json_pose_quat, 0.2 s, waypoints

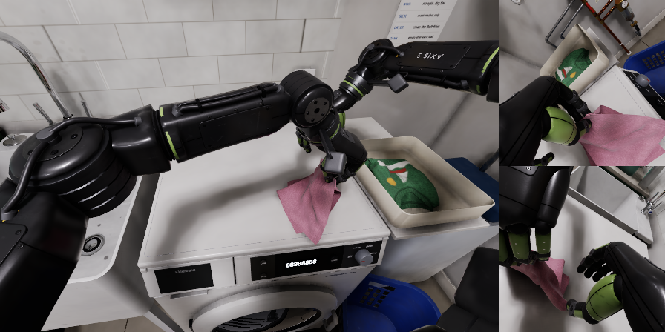R 468 -336 986, -15 5 -99, 21 98 2, 44, tips 15 17 124, 21 76 125, 4 77 125, -12 77 122, -28 79 109. L 360 -302 985, 17 -3 -98, 18 98 0, 0, tips 15 -41 123, 22 -55 125, 4 -56 124, -12 -51 122, -28 -53 109. Base. Head -18 42. Camera 102 -30 1318, 71 -23 -67, -31 -95 0
{"right": {"position": [0.468, -0.336, 0.986], "rotation": [0.078, -0.103, -0.991, -0.016], "gripper": 0.044, "thumb": [0.015, 0.017, 0.124], "index": [0.021, 0.076, 0.125], "middle": [0.004, 0.077, 0.125], "ring": [-0.012, 0.077, 0.122], "little": [-0.028, 0.079, 0.109]}, "left": {"position": [0.360, -0.302, 0.985], "rotation": [0.089, 0.092, 0.992, -0.008], "gripper": 0.000, "thumb": [0.015, -0.041, 0.123], "index": [0.022, -0.055, 0.125], "middle": [0.004, -0.056, 0.124], "ring": [-0.012, -0.051, 0.122], "little": [-0.028, -0.053, 0.109]}, "base": [0.000, 0.000, 0.000], "head": [-0.315, 0.732]}

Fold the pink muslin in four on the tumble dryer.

{"right": {"position": [0.472, -0.337, 1.010], "rotation": [0.087, -0.142, -0.986, -0.028], "gripper": 0.047, "index": [0.021, 0.078, 0.125]}, "left": {"position": [0.361, -0.294, 1.007], "rotation": [0.070, 0.112, 0.991, -0.006], "thumb": [0.016, -0.050, 0.120], "index": [0.021, -0.047, 0.122], "middle": [0.004, -0.054, 0.123], "little": [-0.028, -0.054, 0.109]}}
